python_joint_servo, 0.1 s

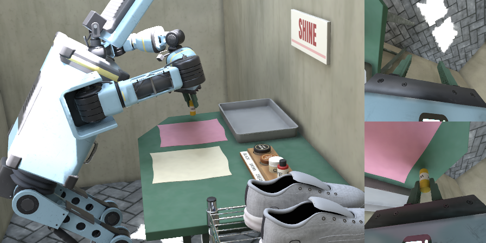R joints 135 6 -97 93 -97 71 -125, 521 87 69, 29 19 -94, -56 83 -1, 23. L joints 137 55 -95 97 98 -95 42, 536 326 102, 0 -1 -100, 0 100 -1, 66. Torso joints 302. Base. Camera -72 -1829 694, 26 91 -33, 95 -30 -8
right.servo_j([2.349, 0.103, -1.701, 1.627, -1.686, 1.241, -2.174])
right.gripper.move(0.023)
left.servo_j([2.385, 0.966, -1.656, 1.698, 1.718, -1.653, 0.731])
left.gripper.move(0.066)
torso.move(0.302)
base.move(0.000, 0.000, 0.000)

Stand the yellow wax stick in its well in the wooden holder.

right.servo_j([2.357, 0.238, -1.694, 1.702, -1.674, 1.243, -2.238])
right.gripper.move(0.015)
